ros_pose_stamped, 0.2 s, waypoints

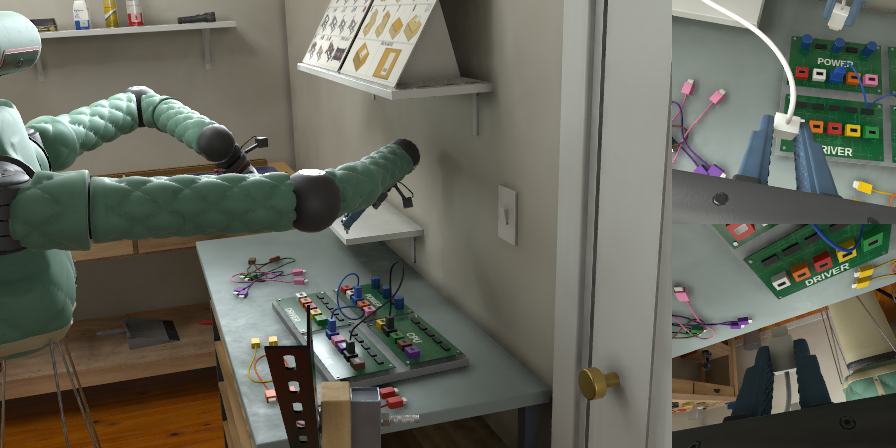R 822 165 225, -66 15 -74, -24 -97 2, 19. L 649 221 278, 60 4 -80, -7 -99 -10, 19. Base. Camera 262 -1561 745, 28 92 -28, 95 -31 -5
right_pose: {position: {x: 0.8224, y: 0.1647, z: 0.2248}, orientation: {x: -0.925, y: 0.114, z: 0.361, w: 0.034}}
right_gripper: {position: 0.0188}
left_pose: {position: {x: 0.6492, y: 0.2205, z: 0.2783}, orientation: {x: -0.948, y: 0.049, z: -0.313, w: 0.039}}
left_gripper: {position: 0.0188}
base: {forward: 0.0000, left: 0.0000, turn_left: 0.000}

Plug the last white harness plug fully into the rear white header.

right_pose: {position: {x: 0.8287, y: 0.1580, z: 0.1889}, orientation: {x: -0.928, y: 0.056, z: 0.368, w: 0.015}}
right_gripper: {position: 0.0003}
left_pose: {position: {x: 0.6524, y: 0.2050, z: 0.2261}, orientation: {x: -0.939, y: 0.024, z: -0.342, w: 0.025}}
left_gripper: {position: 0.0000}
